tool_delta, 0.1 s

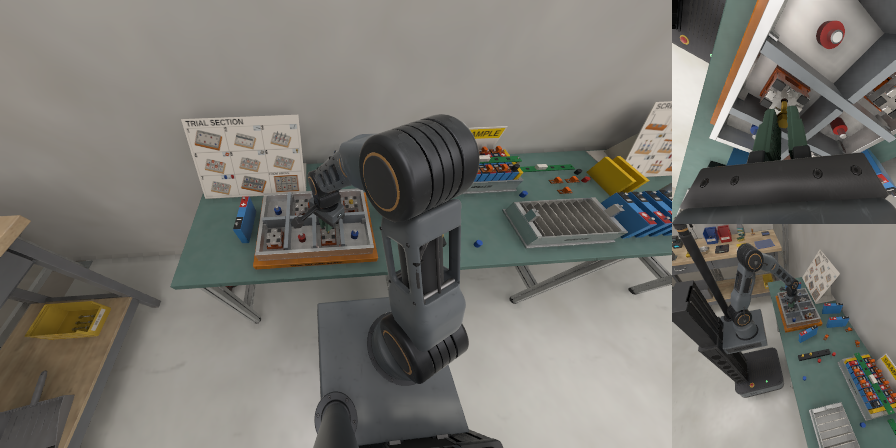R -26 595 406, 1 100 -1, -76 1 66, 12. Base. Head -5 56. Camera 718, 0 83 56, 100 0 0

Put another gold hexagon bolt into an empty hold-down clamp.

R500500506500500500488 E500499
